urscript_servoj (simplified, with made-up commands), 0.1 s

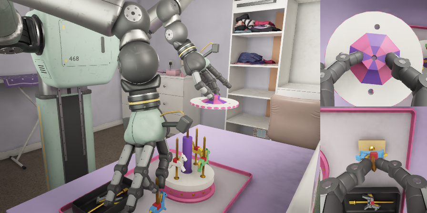R joints 109 21 -122 83 -61 10 -129, 656 -148 125, 20 1 -98, 20 -98 4, 2, tips 0 -11 145, 23 102 130, 0 9 146, -23 102 130. L joints 135 32 -129 129 -66 -13 -81, 548 204 242, 56 14 -81, 17 -98 -5, 26, tips 0 24 145, 23 -89 140, 0 -20 146, -23 -77 145. Torso joints 653. Camera 950 -429 373, -69 68 -23, 70 71 0
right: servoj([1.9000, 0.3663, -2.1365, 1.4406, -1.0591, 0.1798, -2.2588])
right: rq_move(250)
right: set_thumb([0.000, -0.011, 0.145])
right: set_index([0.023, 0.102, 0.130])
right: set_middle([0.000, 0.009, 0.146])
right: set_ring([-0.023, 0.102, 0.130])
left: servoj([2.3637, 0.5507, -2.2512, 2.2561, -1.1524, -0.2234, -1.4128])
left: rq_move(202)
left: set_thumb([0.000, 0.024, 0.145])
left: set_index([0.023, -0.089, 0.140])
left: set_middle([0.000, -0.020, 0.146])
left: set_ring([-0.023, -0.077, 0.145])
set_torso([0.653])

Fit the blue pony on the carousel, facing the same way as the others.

right: servoj([1.9026, 0.3669, -2.1354, 1.4423, -1.0611, 0.1810, -2.2582])
right: rq_move(255)
right: set_thumb([0.000, -0.006, 0.143])
right: set_index([0.023, 0.096, 0.135])
right: set_middle([0.000, 0.003, 0.144])
right: set_ring([-0.023, 0.096, 0.135])
left: rq_move(232)
left: set_thumb([0.000, 0.013, 0.141])
left: set_index([0.023, -0.088, 0.140])
left: set_middle([0.000, -0.005, 0.141])
left: set_ring([-0.023, -0.077, 0.146])
